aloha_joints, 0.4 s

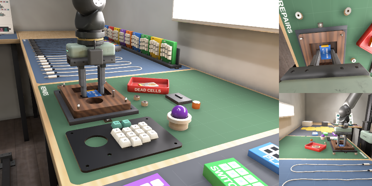R joints 51 33 -11 114 11 33 110, 276 -403 25, 0 -1 -100, 2 -100 1, 35. Torso joints 482. Base. Camera -315 -247 235, 84 -42 -34, -43 -90 3
[0.889, 0.584, -0.185, 1.994, 0.186, 0.572, 1.923, 0.31, 0.482, 0.000, 0.000, 0.000]

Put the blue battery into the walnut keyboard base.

[0.886, 0.590, -0.186, 1.987, 0.185, 0.582, 1.926, 0.54, 0.482, 0.000, 0.000, 0.000]
